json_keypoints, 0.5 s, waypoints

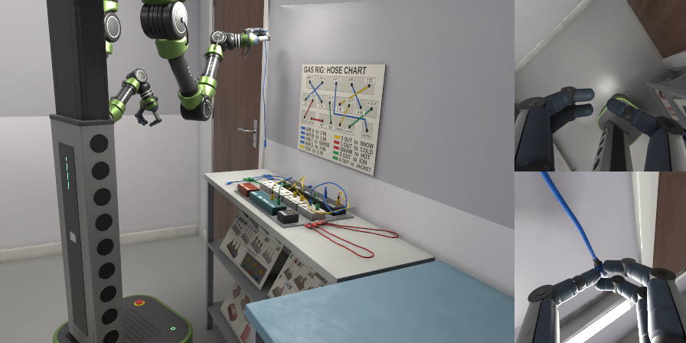R 698 -114 1507, 95 -7 32, -2 97 26, 0, tips 0 -8 131, 12 12 131, -12 -1 128. L 358 341 1059, 11 31 -94, 48 -85 -23, 16, tips 0 17 130, 12 -16 131, -12 -16 131. Base. Camera -721 -1387 1334, 72 65 -24, 68 -73 3
{"right": {"points": [584.6, -106.5, 1468.3, 698.3, -124.2, 1504.0, 697.9, -104.8, 1509.2], "thumb": [0.0, -8.1, 130.7], "index": [11.5, 11.9, 131.5], "middle": [-11.5, -0.6, 127.8]}, "left": {"points": [345.4, 303.9, 1171.8, 367.0, 326.3, 1054.5, 349.9, 356.5, 1062.6], "thumb": [0.0, 16.9, 129.8], "index": [11.5, -15.7, 130.8], "middle": [-11.5, -15.9, 130.7]}, "base": [0.0, 0.0, 0.000]}

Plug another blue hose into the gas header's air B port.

{"right": {"points": [584.7, -106.4, 1468.1, 698.4, -124.3, 1503.7, 697.9, -104.6, 1509.1], "thumb": [0.0, 0.0, 125.7], "index": [11.5, -2.1, 123.5], "middle": [-11.5, -1.8, 126.5]}, "left": {"points": [345.3, 303.9, 1171.8, 366.9, 326.4, 1054.5, 349.9, 356.4, 1062.5], "thumb": [0.0, 16.6, 129.9], "index": [11.5, -16.4, 130.8], "middle": [-11.5, -16.0, 130.7]}}
